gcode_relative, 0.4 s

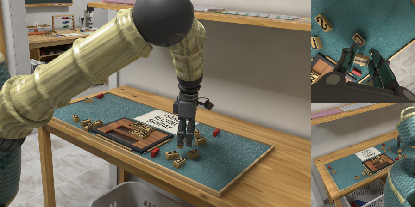R 637 -384 94, 2 1 -100, -84 -54 -2, 41. Camera -206 -1054 601, 67 66 -34, 71 -70 4

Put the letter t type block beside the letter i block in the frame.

G91 G1 X4.6 Y64.8 Z-0.2 A1.2 B-0.7 C32.6 S31.1
